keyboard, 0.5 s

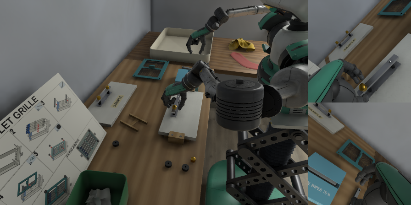R 232 483 1184, 0 100 1, -97 0 25, 34, tips 14 23 124, 24 71 126, 7 72 126, -10 40 66, -21 39 60. L 89 561 777, 1 100 0, 89 -1 -46, 32, tips 15 -23 124, 24 -70 126, 7 -70 125, -10 -41 66, -22 -39 60. Camera 638, 0 57 82, 100 0 0

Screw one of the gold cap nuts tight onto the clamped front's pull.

L> q55 x17 thumb 0 -8 0 index 0 11 0 middle 0 8 0
